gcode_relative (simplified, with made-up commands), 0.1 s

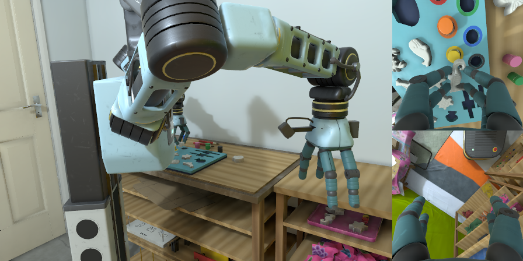R 412 -292 213, 0 0 -100, 0 100 0, 112, tips 19 -66 131, 19 66 131, -19 66 131, -19 -66 131. L 113 620 79, 0 0 -100, 82 58 0, 18, tips 19 17 130, 19 -17 130, -19 -19 131, -19 20 131. Base. Camera 153 -816 452, 3 97 -22, 100 -4 -4

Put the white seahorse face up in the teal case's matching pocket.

T2 G91 G1 X-18.8 Y-1.9 Z0.6 A0.2 B-0.4 C7.6 S3.5
